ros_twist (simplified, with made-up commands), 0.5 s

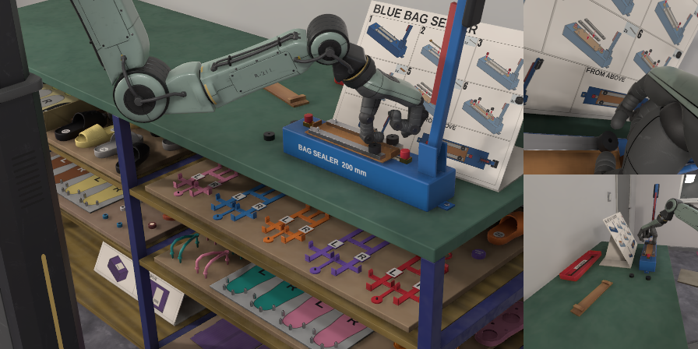R 509 -372 79, 4 -2 -100, 86 -50 5, 20, tips 22 28 129, 24 81 131, 8 53 81, -13 51 72. Base. Camera -673 -1318 795, 59 66 -46, 73 -68 -5

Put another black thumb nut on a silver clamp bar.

twist: {linear: {x: -0.018, y: 0.159, z: 0.061}, angular: {x: -0.01, y: 0.00, z: 0.39}}
gripper: {position: 0.017}
thumb: {thumb_x: 0.000, thumb_y: 0.005, thumb_z: -0.001}
index: {index_x: -0.001, index_y: 0.002, index_z: -0.001}
middle: {middle_x: 0.000, middle_y: -0.002, middle_z: 0.010}
ring: {ring_x: 0.000, ring_y: -0.004, ring_z: 0.009}
cmd_vel: {linear: {x: 0.000, y: 0.000}, angular: {z: 0.000}}
